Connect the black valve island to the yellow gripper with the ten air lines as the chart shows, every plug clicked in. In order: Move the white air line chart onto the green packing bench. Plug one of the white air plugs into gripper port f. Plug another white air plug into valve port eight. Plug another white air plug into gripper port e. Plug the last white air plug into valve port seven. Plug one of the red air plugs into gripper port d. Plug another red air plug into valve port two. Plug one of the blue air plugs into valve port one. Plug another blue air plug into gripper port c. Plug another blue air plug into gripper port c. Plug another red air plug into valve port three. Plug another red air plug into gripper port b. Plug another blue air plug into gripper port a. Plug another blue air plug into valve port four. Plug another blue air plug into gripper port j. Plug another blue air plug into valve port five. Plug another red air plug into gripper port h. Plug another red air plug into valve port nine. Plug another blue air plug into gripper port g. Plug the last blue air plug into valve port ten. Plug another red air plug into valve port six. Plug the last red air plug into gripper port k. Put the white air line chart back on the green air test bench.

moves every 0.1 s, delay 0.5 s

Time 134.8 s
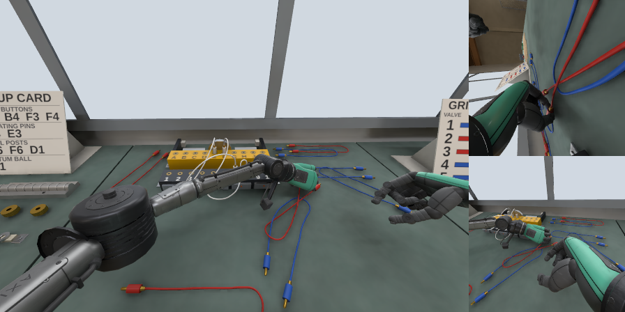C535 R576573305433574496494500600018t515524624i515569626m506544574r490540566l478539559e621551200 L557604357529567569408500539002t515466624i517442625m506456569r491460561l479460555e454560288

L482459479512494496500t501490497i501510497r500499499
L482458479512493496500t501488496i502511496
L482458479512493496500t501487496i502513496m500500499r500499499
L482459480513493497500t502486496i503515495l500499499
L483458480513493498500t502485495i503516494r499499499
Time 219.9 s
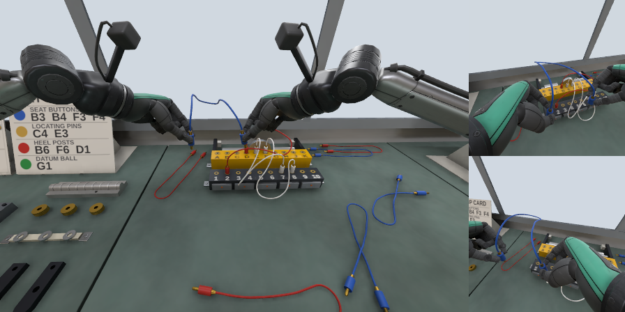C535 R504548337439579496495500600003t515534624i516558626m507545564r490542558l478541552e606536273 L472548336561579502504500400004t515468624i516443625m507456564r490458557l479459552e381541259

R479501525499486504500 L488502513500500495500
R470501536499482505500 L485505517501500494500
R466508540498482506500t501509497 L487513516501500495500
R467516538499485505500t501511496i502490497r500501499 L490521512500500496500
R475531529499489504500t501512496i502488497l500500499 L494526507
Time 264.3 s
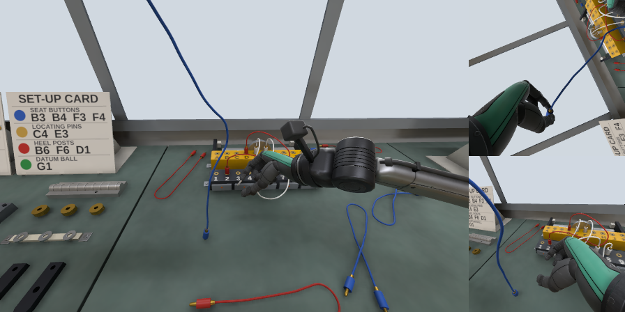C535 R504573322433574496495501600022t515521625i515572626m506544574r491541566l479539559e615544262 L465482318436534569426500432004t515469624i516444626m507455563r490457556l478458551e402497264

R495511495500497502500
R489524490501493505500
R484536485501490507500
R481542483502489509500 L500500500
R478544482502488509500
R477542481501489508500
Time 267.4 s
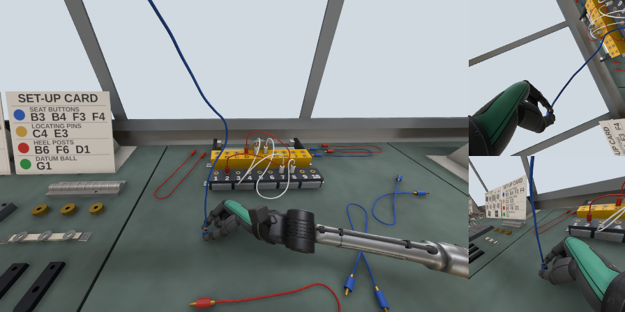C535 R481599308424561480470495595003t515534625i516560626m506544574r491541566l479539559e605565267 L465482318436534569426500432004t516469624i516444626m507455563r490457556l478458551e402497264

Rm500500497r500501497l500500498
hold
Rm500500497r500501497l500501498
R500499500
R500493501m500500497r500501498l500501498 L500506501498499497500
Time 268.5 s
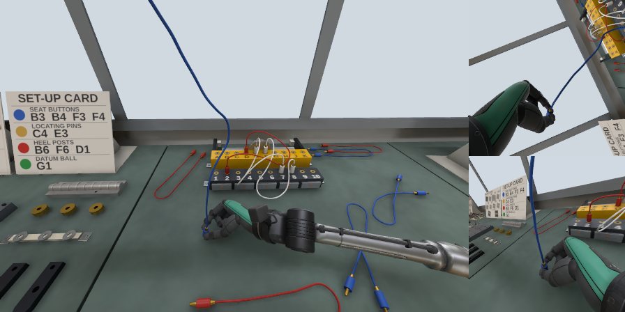C535 R481598308424561480470495595001t515535624i517559625m506544564r490542557l478541552e606563268 L465484318437537568427501432004t516469624i516444626m507455563r490457556l478458551e402498265

R500447521500498497500e493470513 L498558513484489475500
R500450528500497497500e489475514 L497558512483489475500
R501455533500496497500e485480515 L497558512483489476500
R501463540500496497500 L497552514485488475500
R501472545500497497500 L496544515486488475500
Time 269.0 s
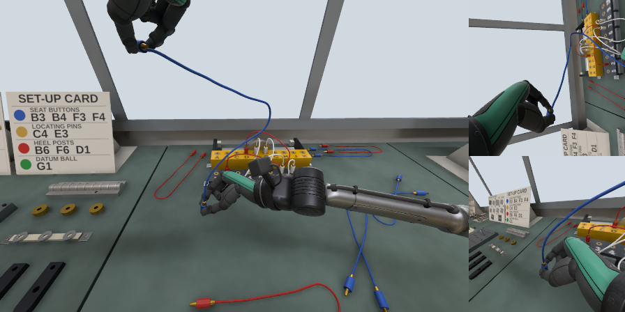C535 R481577311427564478468496595002t515535624i516559625m507545563r490543556l478542550e606551273 L465507322445568547439506421004t516469624i516444626m507455563r490457556l478458551e400506270

R501484550500497497500 L495530518488489474500e485523490
R502495553501497496500 L495517520491489472500
R502510548501498497500 L496507521493488472500
R501523540501499497500 L496503522494488472500
R501537529501499498500 L496508520495488471500
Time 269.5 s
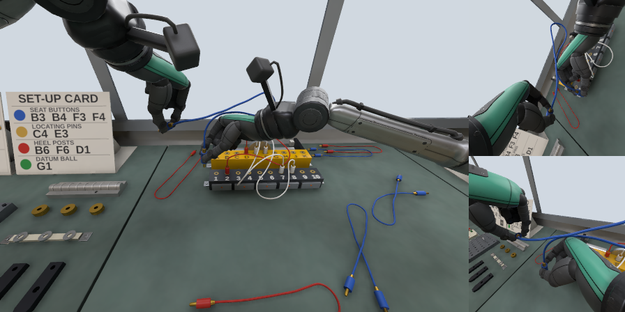C535 R482552327432569474462498592002t515535624i516559625m507545563r490543556l478542550e599539280 L465539328477596513460503408004t516469624i516444626m507455563r490457556l478458551e393525271

R501548520501499498500e490517504 L495516518496488471500
R501553513e494519501 L496527514498489474500
R501551510501500499500e495520500 L497536510499490477500
R501545506 L498538505500492483500
R501538503500500499500 L499538502500495489500
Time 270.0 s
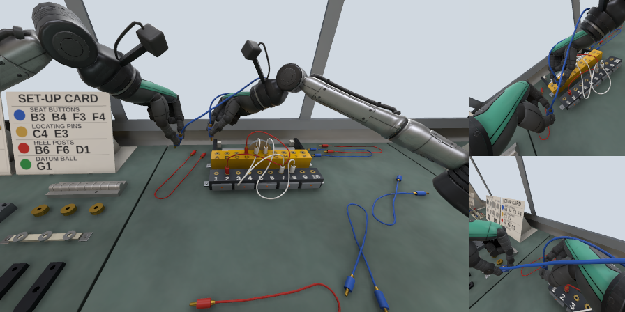C535 R482554354438573470456500590002t515535624i516559625m507545563r490543556l478542550e582542290 L465549339532595496484501401004t516469624i516444626m507455563r490457556l478458551e385538265

R501526501 L500529500
R500517500 L500520499e498503496
R500508500t504517495 L500510499500500500500e499499498
R500503499
L500500500
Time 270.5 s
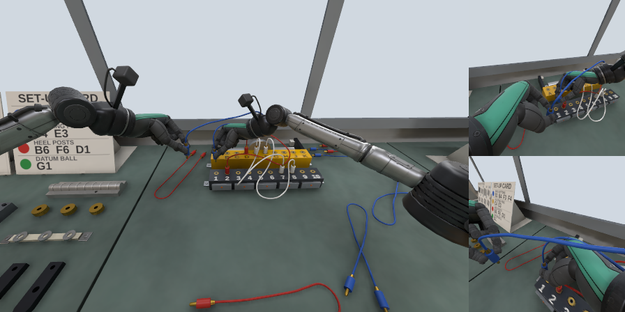C535 R483580360440574469455500589002t515535624i516559625m507545563r490543556l478542550e579552290 L465565345567574501502500400004t516469624i516444626m507455563r490457556l478458551e379549255

hold
Rt501517494
hold
hold
hold
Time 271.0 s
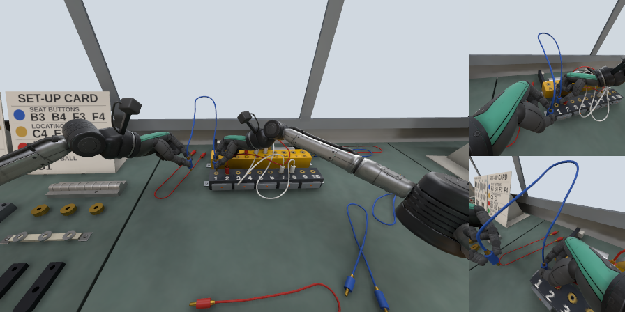C535 R482586360440574469455500589002t517535625i516559625m507545563r490543556l478542550e579554290 L465572345569572502503500400004t516469624i516444626m507455563r490457556l478458551e379550254

hold
Rt500516494
hold
hold
hold
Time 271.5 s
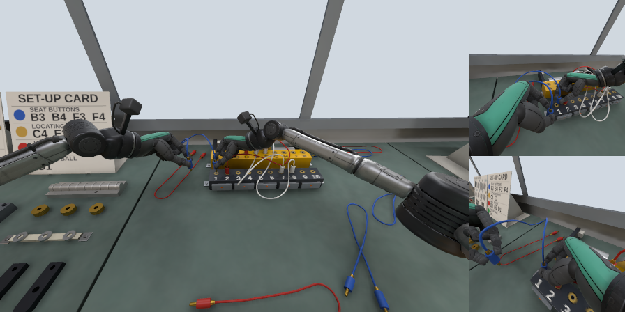C535 R483587360440574469455501589002t518535625i516559625m507545563r490543556l478542550e579554290 L465572345569572502503500400004t516469624i516444626m507455563r490457556l478458551e379550254

hold
hold
hold
hold
Rt499516494
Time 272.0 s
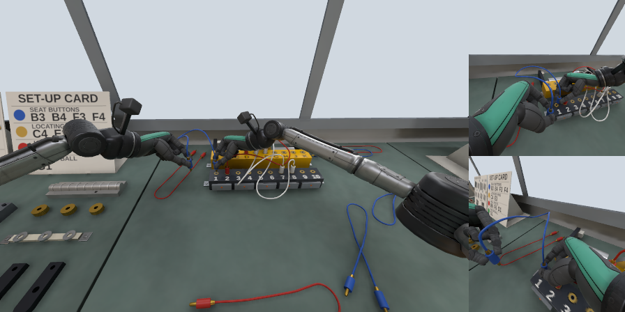C535 R483586360440574469455501589002t517535624i516559625m507545563r490543556l478542550e579554290 L465572345569572502503500400004t516469624i516444626m507455563r490457556l478458551e379550254

hold
hold
hold
hold
hold
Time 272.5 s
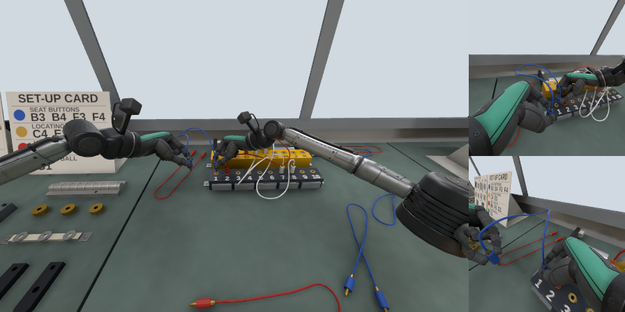C535 R483586360440574469455501589002t517535624i516559625m507545563r490543556l478542550e579554290 L465572345569572502503500400004t516469624i516444626m507455563r490457556l478458551e379550254

R500500500
R500502499504500501500
R500504498508500502500
R501505499506500502500
R501505499
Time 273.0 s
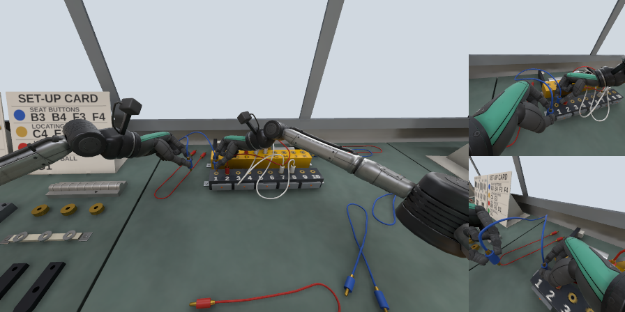C535 R483586360440574469455501589002t515535624i516559625m507545563r490543556l478542550e579554290 L465572345569572502503500400004t516469624i516444626m507455563r490457556l478458551e379550254

R500505500501500500500
R499505500
R500504499500500500500
hold
hold
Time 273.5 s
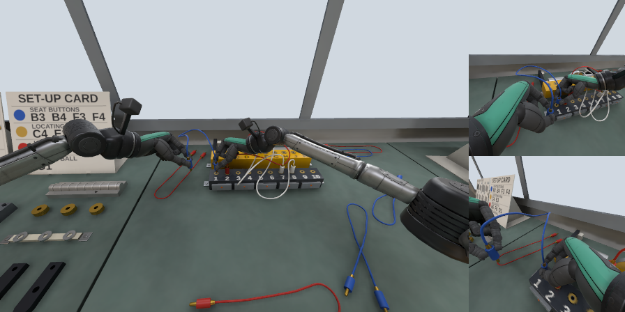C535 R483588360439575475455493589002t515535624i516559625m507545563r490543556l478542550e581556289 L465572345569572502503500400004t516469624i516444626m507455563r490457556l478458551e379550254

hold
hold
hold
R500502500
R500500500
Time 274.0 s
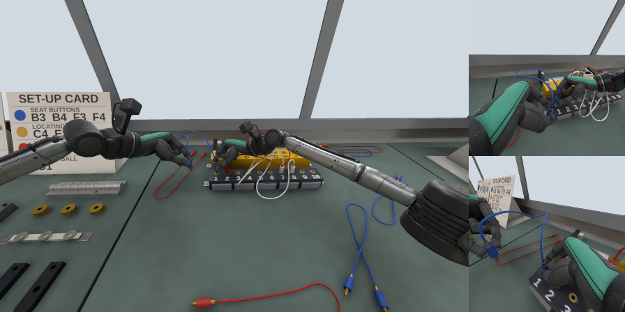C535 R482589360438575476455492589002t516535624i516559625m507545563r490543556l478542550e581557289 L465572345569572502503500400004t516469624i516444626m507455563r490457556l478458551e379550254

R500498500
R500497500
hold
hold
hold
R500499500497500500500
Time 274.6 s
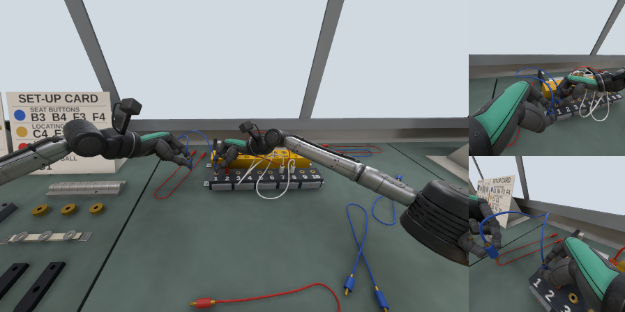C535 R482589360438575475455492589002t515535624i516559625m507545563r490543556l478542550e581557289 L465572345569572502503500400004t516469624i516444626m507455563r490457556l478458551e379550254

R500499500495500499500
R499501500496500499500
R500503500 Lt502484495i503515494
R500504500499500500500
hold
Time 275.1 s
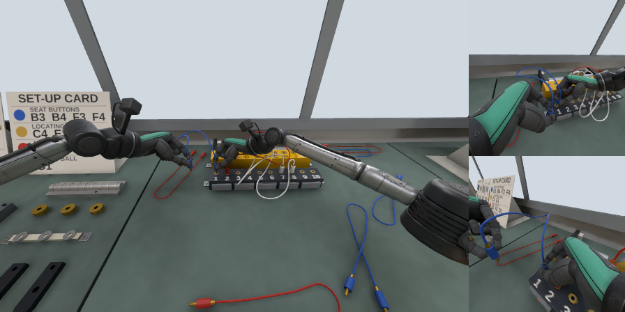C535 R482588360439575475455493589002t515535624i516559625m507545563r490543556l478542550e581557289 L465572345569572502503500400004t516469624i516444626m507455563r490457556l478458551e379550254

R500501500t502516495
hold
R500501499
hold
hold
